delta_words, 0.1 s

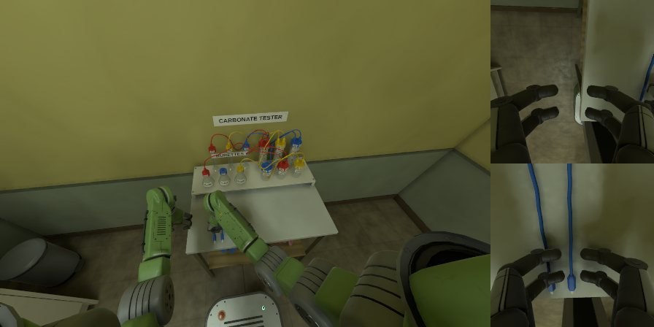R -114 821 332, 1 100 0, 99 -1 12, 25, tips 19 -22 131, 18 19 130, -18 19 131, -18 -19 131. L -312 773 320, 0 100 0, 99 0 13, 38, tips 19 27 131, 18 -27 131, -18 -27 131, -18 27 131. Base. Camera 831, 0 73 69, 100 0 0

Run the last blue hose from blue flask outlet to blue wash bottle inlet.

R down 12 near 1 tipaway 0 close 7t500504500i500495500m500495500r500505500 L right 0 open 1t500500500i500500500m500500500r500500500 B500500500
